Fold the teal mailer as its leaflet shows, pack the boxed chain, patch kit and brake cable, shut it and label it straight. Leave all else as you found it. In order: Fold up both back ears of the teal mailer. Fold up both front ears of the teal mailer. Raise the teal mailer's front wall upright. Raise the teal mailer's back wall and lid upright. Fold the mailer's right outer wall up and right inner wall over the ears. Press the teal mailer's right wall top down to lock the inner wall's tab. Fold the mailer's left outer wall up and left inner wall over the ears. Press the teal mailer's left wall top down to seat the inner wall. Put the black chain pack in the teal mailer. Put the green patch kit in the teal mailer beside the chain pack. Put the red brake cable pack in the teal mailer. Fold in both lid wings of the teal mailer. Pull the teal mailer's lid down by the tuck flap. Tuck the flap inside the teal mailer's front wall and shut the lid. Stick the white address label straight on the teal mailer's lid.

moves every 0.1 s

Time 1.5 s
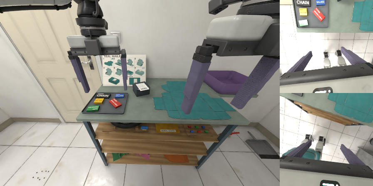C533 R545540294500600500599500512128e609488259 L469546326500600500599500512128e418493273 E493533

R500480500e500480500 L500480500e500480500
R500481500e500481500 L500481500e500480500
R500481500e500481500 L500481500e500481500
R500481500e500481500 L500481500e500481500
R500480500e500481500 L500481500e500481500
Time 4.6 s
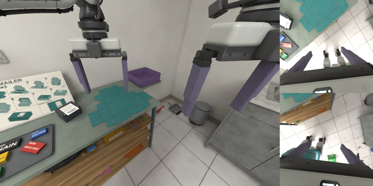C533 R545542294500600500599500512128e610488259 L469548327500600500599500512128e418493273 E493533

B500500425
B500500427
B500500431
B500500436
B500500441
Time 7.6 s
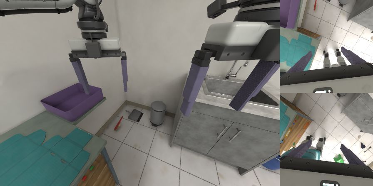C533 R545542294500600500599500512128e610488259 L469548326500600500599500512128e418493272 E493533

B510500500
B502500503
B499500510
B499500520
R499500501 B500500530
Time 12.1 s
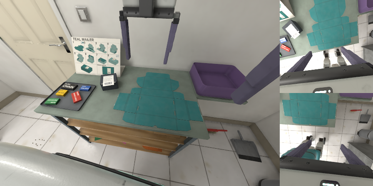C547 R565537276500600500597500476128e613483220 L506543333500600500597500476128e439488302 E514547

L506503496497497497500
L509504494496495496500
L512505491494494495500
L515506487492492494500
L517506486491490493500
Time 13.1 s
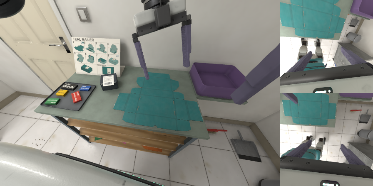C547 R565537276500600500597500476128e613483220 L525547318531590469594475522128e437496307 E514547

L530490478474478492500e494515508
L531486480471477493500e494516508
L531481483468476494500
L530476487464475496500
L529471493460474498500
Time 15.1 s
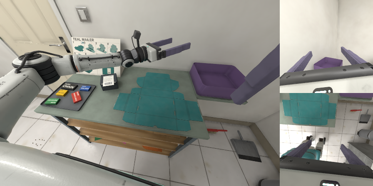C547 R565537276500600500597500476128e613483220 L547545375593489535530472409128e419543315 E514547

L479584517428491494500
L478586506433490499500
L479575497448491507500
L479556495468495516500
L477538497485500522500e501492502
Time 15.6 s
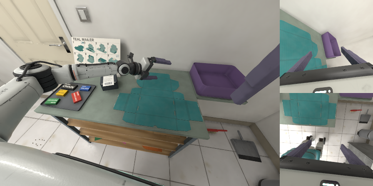C547 R565537276500600500597500476128e613483220 L535587378584538539546412487128e415548313 E514547

L474527499495503524500e501490502
L470520501498504525500e503486503
L468514502498505524500e504484503
L466511500498505523500e503486502
L464508499498504522500e503486502
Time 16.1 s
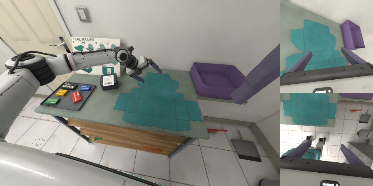C547 R565537276500600500597500476128e613483220 L518597378561574530579440488128e416541314 E514547

L463505498497503521500e504487502
L464502497497503520500e503488501
L465498497497502518500e503488501
L466497496496502516500e503490501
L468495494496502515500e503491501
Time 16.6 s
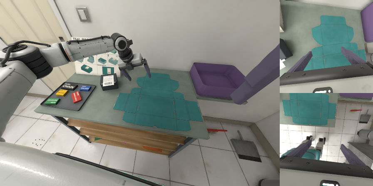C547 R565537276500600500597500476128e613483220 L498598376532592523595471486128e417535315 E514547

L470493494496501514500
L473492495496501512500
L476493494496501511500
L478492494497501510500
L481493495497501508500
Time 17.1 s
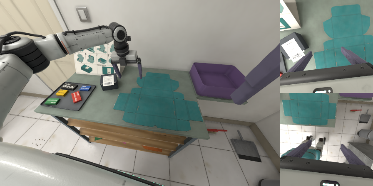C547 R565537276500600500597500476128e613483220 L484593373511598516598492485128e418530315 E514547

L485494496497500506500
L489495497498500505500
L492496498499500504500e501500500
L495497498e501501501
L497499499499500501500e500501500
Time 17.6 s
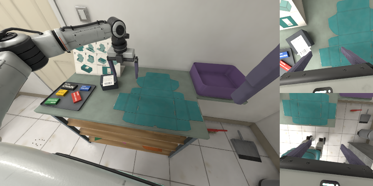C547 R565537276500600500597500476128e613483220 L478591371502599512599500485128e418529315 E514547

hold
hold
hold
hold
R500500500500501501500
R499500502501503502500
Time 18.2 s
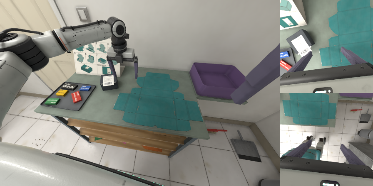C547 R565537276499600500597501475128e613483220 L477591371502599512599500484128e419529315 E514547

R498501504502505505500
R496501505502508507500e504504492
R495501507503511510500e504504488
R494499510504514512500e507507486
R494498512504517515500e509509486
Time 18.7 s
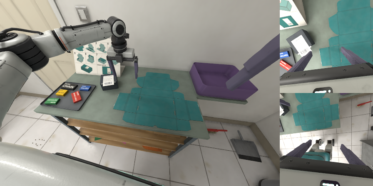C547 R562537281482598508587520456128e616485215 L477590371502599512599500484128e419529315 E514547

R493496515504519518500e511512484
R493493518504521521500e511514482
R494490521504523524500e512517481
R496486524504525526500e513520480
R499482527503527529500e513523480
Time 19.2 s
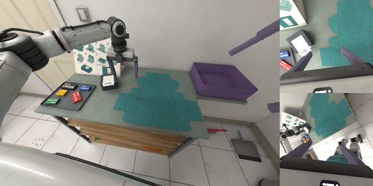C547 R559532292449580530543555428128e622494206 L477591371502599512599500485128e419529315 E514547

R503478529502528533500e513527481
R508474532500528537500e513530483
R514471534499528540500e512532485
R522470535497527543500e512535487
R529472535495526546500e512539491
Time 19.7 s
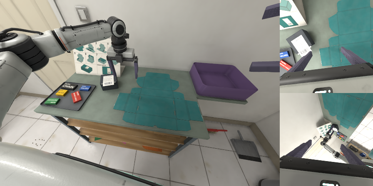C547 R567516311430532563456550426128e629511197 L477590371502599512599500484128e419529315 E514547

R536476535494525548500e510540494
R540482535492524550500
R544491536490521553500
R545503536488519554500
R543517536487517554500
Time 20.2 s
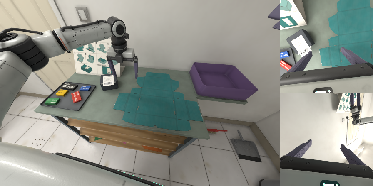C547 R591512330455486588419465453128e634533197 L477591371502599512599500485128e418529315 E514547

R535529536485515554500
R527540537484513553500
R522551538482513551500
R520560537480514548500e496528532
R517566534478515543500e494522535
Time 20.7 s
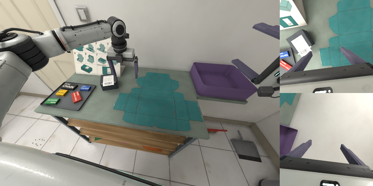C547 R604539351494494600484401494128e633554212 L477591371502599512599500485128e419529315 E514547

R512573531474515538500e493517537
R504579525470514534500e492511540
R494579519469514532500e491505542
R486575514469514533500e489499544
R483566510470516533500e486496545
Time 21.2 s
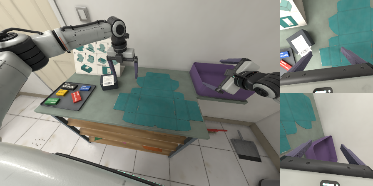C547 R602581363505551586553425541128e628559234 L477590371502599512599500485128e419529315 E514547

R482554505471519531500e485489545
R482541501473521527500e484484543
R482529498476521522500e483482539
R483520495478521518500e482480535
R485511492480521515500e482478532
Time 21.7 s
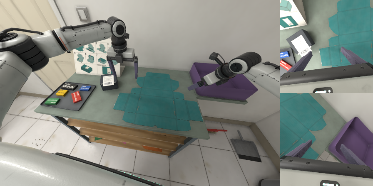C547 R592600363501586551592479533128e619551257 L477591371502599512599500485128e419529315 E514547

R486503491482520512500e483476527
R488498490483519508500e482477524
R490493490485517506500e483478520
R491490491488516505500e485477517
R493488492490515504500e486481515
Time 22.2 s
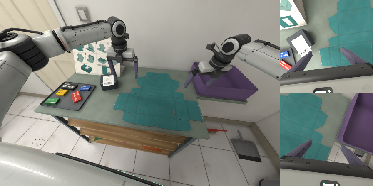C547 R586596357501597524600498502128e609538269 L477590371502599512599500485128e419528315 E514547

R495487493491513502500e487484511 Le500500500
R496488494493510501500e489484508
R496490495495508501500e491487507
R497492496496506501500e493491505
R499494497497504501500
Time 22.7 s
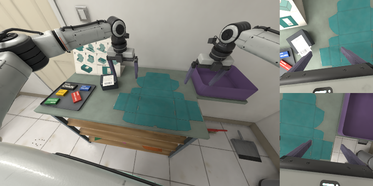C547 R584591354502599513599500486128e604531274 L477590371502599512599500484128e419529315 E514547

R499497499499502500500
hold
R500500500500500500500
hold
hold
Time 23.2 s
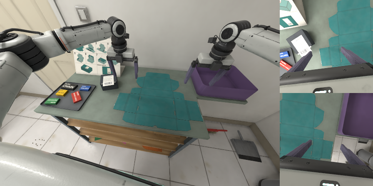C547 R584590354502599512599500484128e603530274 L477591371502599512599500484128e419529315 E514547

R500511500500500500460 L501511500500500500460
R500523500500500500460 L500524500500500500460
R501536502498499500460 L498537503499501501460
R502544504496498500460 L495544505497502501500
R502548506495498501460 L493547508495503501460e511519503
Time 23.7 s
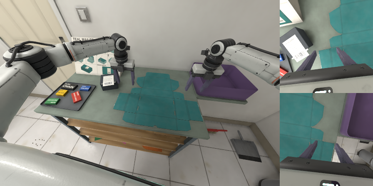C547 R584608355501600508599500486068e601538276 L476608373501600508598500483078e420536316 E514547

R502546507494497501460 L491545509494503501460e515519503
R502535506495497501460 L492535508495502501460e516517503
R501523505496498500462 L494524505496502501460e512511501
R501513503 L497512503498501500470
R501506501 L499505502
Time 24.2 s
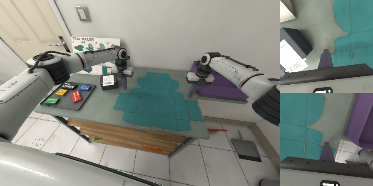C547 R585622358500600500599500490000e587546283 L473622376500600500598500479000e427543317 E514547

L500501500
hold
hold
L500500501
R500500500
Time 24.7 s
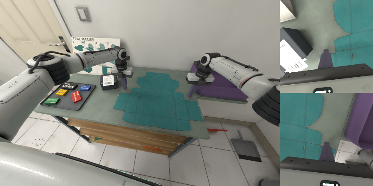C547 R585622358500600500599500490000e587546283 L473622376500600500598500479000e427543317 E514547

hold
R499502500 L500501500
R498509501 L500509500
R497516501 L500517500
R497516501 L501516500
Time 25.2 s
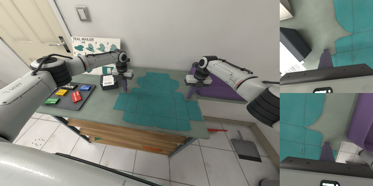C547 R584627358500600500599500490000e585548283 L473627376500600500598500479000e428545317 E514547

R498511501 L501511500
R499505501
hold
L501506500
hold
R498505501
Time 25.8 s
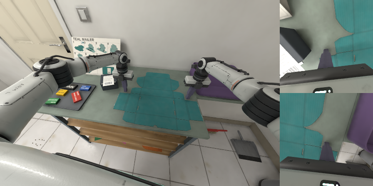C547 R584628359500600500599500490000e583549285 L473628376500600500598500479000e429547317 E514547

R494505501
R489504502
R484504503
R482503503
R483503503
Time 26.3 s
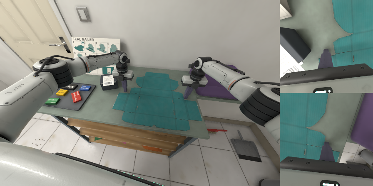C547 R580628359501600500599499489000e582549285 L473628376500600500598500479000e429547317 E514547

R486502503
R489502502
hold
R497502501
hold
hold
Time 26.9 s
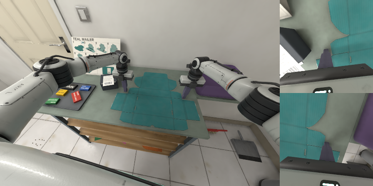C547 R577628359501600500599499489000e580549285 L473628376500600500598500479000e429547317 E514547

R500502501 L505504497
R502502500500499501500 L509503495500499500500
R500502500 L511502494
R498502501 L511502496
R497501501 L507501498
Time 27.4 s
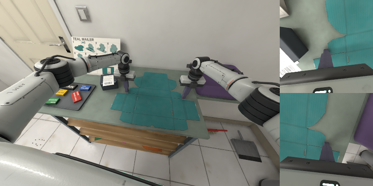C547 R577628359500600500600500490000e581549285 L476628375499600500598501480000e429547317 E514547

R498500501 L504500499
R498497501504500500500e521495492 L503497499504500498500
R498495501509500500500e540494484 L503494500509500497500
R497493500512499505500e546497478 L503492500510501492500
R495493500513499511500e543502477 L505492499509501486500
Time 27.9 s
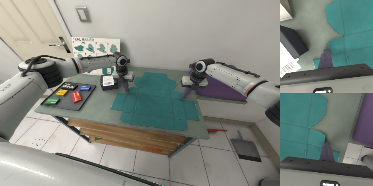C547 R577626359496599514599505491000e594548279 L476626375507599512598495480000e420546315 E514547

R493491500510501515500e535503476 L507491498506499483500
R490489501507502517500 L509489498502498482500
R487488502504501518500 L513488497498499482500
R484489502500499518500 L516487497495501482500
R478488503496497516500 L522487496492503485500
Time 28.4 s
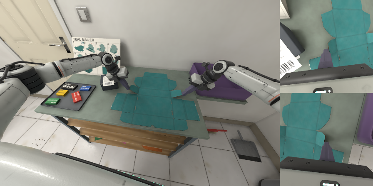C547 R573619360467592522593536490000e606551271 L480619374538592512592464482000e406548310 E514547

R471488504494495513500 L529487495491505490500
R471490505496497505500 L530490496
R469494504499499497500 L530493495499500502500e520493509
R470503503499501492500 L529502494501499508500e527492511
R472511504499501490500 L529511495502499511500e533494511
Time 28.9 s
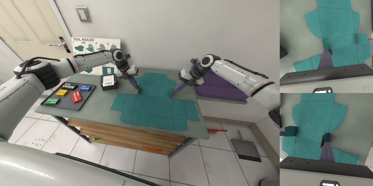C547 R556617362467593516593535490000e597549278 L497617371536593506592465482000e417547314 E514547

R474517505499501489500 L527518496502499511500
R476520504498502489500 L524519497502499511500
R480519503499501492500 L520519498502499508500
R484516503500500496500 L516516498501499504500
R491510501 L508510498
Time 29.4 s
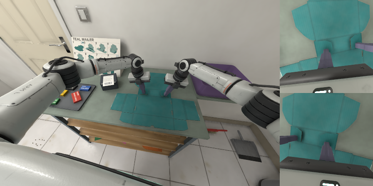C547 R545626364482597515597520488000e584551284 L508626370521597509597480483000e435548318 E514547

R496504501500500500500 L503504499
hold
hold
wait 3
R497503500500500501500 L503502499
R501494500500500500500 L499494500500500500500
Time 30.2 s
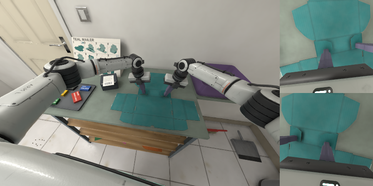C547 R545626364483597515597519488000e583550284 L508625369521597509597481483000e435548318 E514547

R507483498499500498500e507487499 L492483500500500502500
R520472492498501494500e514478497 L478473498500499507500
R529470483496501490500 L468469492498499511500
R527480467492501490500 L465480477495499511500e483482499
R521493454489501492500 L466494462492500511500e479488497
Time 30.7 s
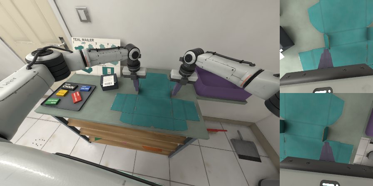C547 R557615353497600506599504486000e590542282 L494615362505600505599495485000e429540318 E514547

R519502449492501495500 L466503457494500508500e471494495
R519507449495500498500 L467506457497500504500e462497491
R519507450 L467507458498500501500
R519508451 L467508459
R519510451 L467509459
